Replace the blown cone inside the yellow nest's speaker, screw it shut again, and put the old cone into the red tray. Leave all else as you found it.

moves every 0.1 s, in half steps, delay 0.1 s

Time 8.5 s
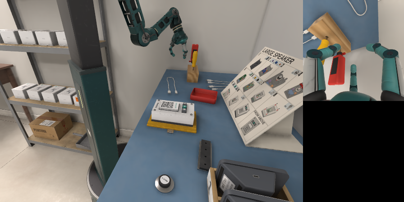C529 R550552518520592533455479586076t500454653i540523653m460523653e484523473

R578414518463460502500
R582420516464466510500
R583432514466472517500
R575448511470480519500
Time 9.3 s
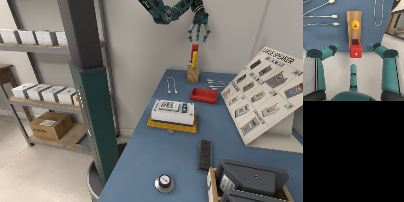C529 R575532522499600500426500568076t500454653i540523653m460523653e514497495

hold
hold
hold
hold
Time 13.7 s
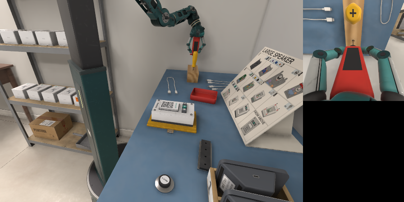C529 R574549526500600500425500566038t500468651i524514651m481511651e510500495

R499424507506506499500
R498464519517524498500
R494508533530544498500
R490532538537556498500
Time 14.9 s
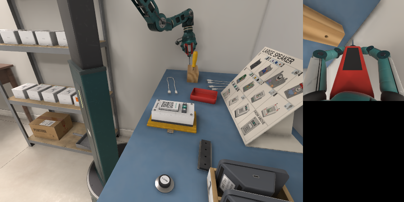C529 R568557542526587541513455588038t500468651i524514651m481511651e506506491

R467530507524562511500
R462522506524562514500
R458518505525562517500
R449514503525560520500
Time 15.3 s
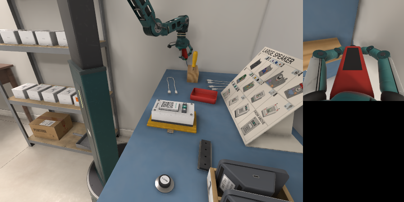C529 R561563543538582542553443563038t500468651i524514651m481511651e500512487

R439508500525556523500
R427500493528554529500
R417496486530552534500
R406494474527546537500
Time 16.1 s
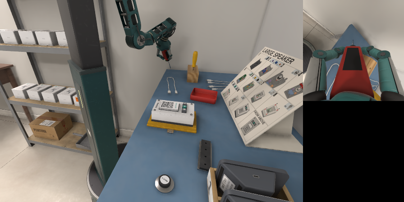C529 R525564535530584546595471490038t500468651i524514651m481511651e477526467

R416526432503532538500
R429544429493534538500
R442560429484536536500
R456570430477536533500
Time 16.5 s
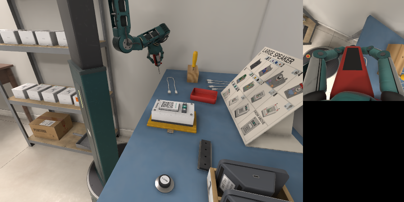C529 R507571520517590539594497466038t500468651i524514651m481511651e463528454

R467574436474534530500
R483570451478524521500
R500560467486514512500
R512546481493506505500
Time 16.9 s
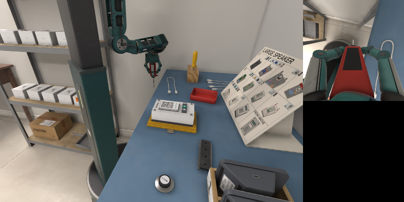C529 R501587508506597522584507446038t500468651i524514651m481511651e457528451

R515534491
R510518497
R503506500
hold
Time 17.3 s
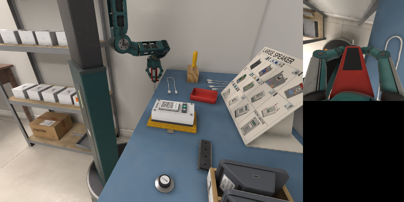C529 R504594506504598520583508445038t500468651i524514651m481511651e459528452

hold
R500496500
R504496498500502500500
R507496498
R510496497
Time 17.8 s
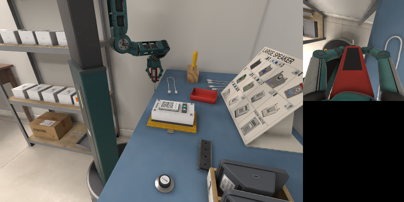C529 R504594506505598520583507444038t500468651i524514651m481511651e459528452

R512496497
R512498497
R510498497
R508498496
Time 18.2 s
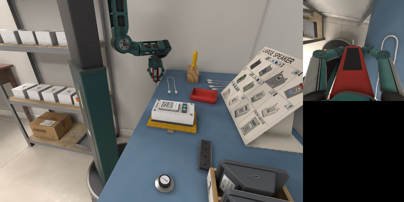C529 R506593506505598520582507444038t500468651i524514651m481511651e461528453

R510498497
R512498497
R515498497
R514498496
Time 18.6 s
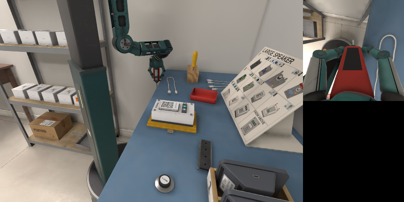C529 R508593505505598520583508444038t500468651i524514651m481511651e462528454

R511498496
R512498497i462478473m535480473
R500498500500500500500
hold
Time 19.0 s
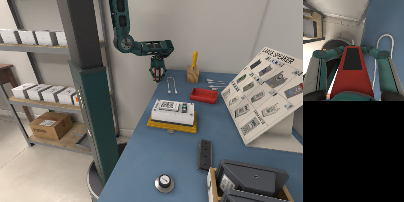C529 R509593505504598520583508444038t500468651i524514651m481511651e463528454

R501500498500500500500
hold
hold
hold
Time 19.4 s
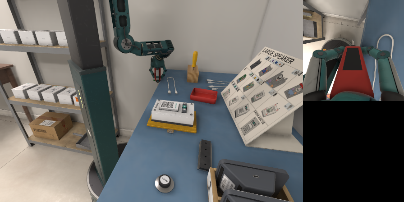C529 R509593505504598520583508444038t500468651i524514651m481511651e463528454

R498498499
R489496501
R479486504
R475458506
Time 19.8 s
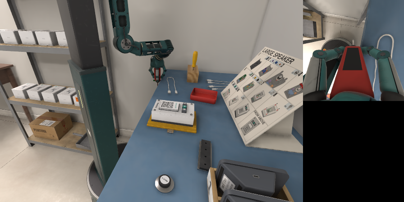C529 R509593505504598520582508444038t500468651i524514651m481511651e462528454

R475428509501500496500
R485404516504498488500
R498394522507496478500
R520398510506492464500
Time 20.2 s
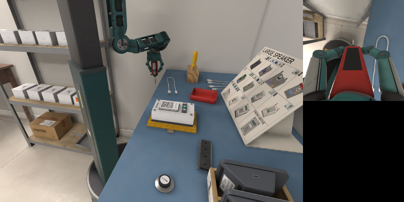C529 R504580507509597521583505444038t500468651i524514651m481511651e458528451

R542414492503486451500
R566454468492478445500
R582494448481472447500
R585514434473464451500
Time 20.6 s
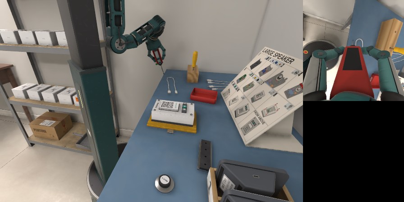C529 R513563506537590524585477453038t500468651i524514651m481511651e455528449

R578520427466458456500
R567520425464454462500
R554516425462452467500
R540510427460450476500
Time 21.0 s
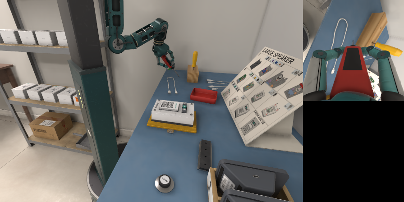C529 R531566491559578521581443488038t500468651i524514651m481511651e453528450

R530504427459448481500
R521498425457446487500
R512494423458446492500
R503486418457446497500
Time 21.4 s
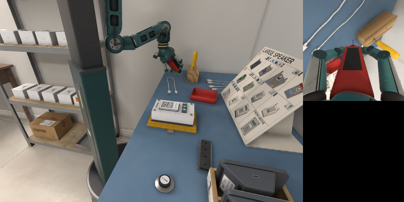C529 R538567475562575523567434535038t500468651i524514651m481511651e452528451

R494480411458446502500
R483470405458446508500
R472462399459448511500
R465456396464454513500
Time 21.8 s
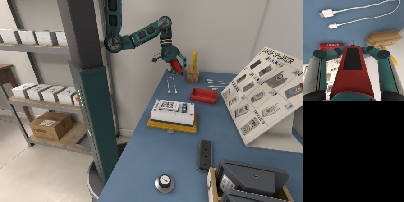C529 R536563457552582523544451575038t500468651i524514651m481511651e452528453

R458454398470462515500
R458452398474468513500
R457454400480472512500
R456458397483476515500
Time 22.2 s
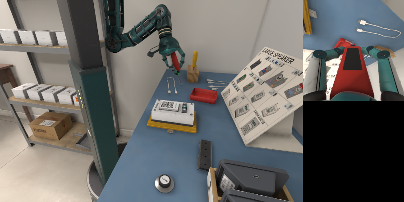C529 R528553436538591518522473594038t500468651i524514651m481511651e453528456

R455462396482478519500
R451464398480480525500
R446464404478482531500
R446466417478484534500
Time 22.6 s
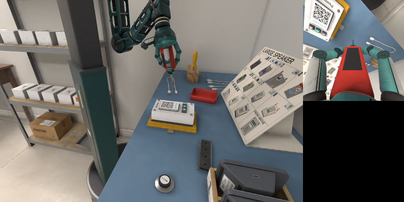C529 R517545414523597512508486599038t500468651i524514651m481511651e463528454

R450474435482488532500
R467502461488492521500
R487526484
R497524498498498503500
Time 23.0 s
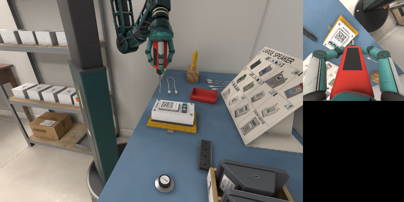C529 R507541400502600501501499600038t500468651i524514651m481511651e468528449

R500508500
Rm535481474
hold
hold
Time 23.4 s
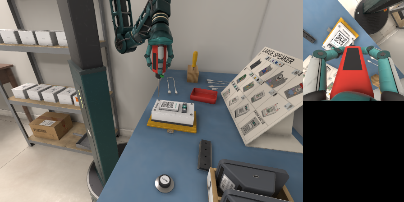C529 R506545400501600500500500600038t500468651i524514651m481511651e466528450

hold
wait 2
R500506500
R502518497
R504526495
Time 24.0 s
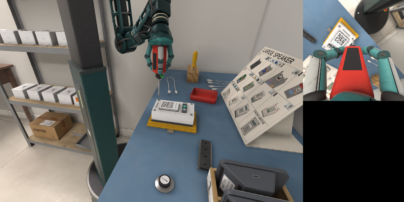C529 R507545399501600500500500600038t500468651i524514651m481511651e466528451

R501526498
R500526500
R500530500
R502532501m536479471
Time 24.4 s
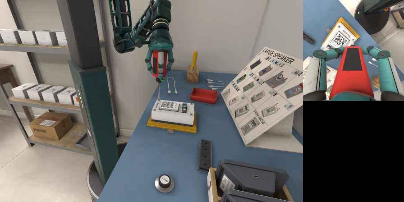C529 R507549399501600500500500600038t500469651i525514651m481511651e465528452

hold
hold
hold
R501528498
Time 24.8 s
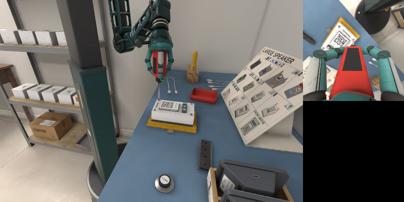C529 R507549399501600499500501600038t500469651i525514651m481511651e465528452

R500522500
R502516501
R502514501
R500512500
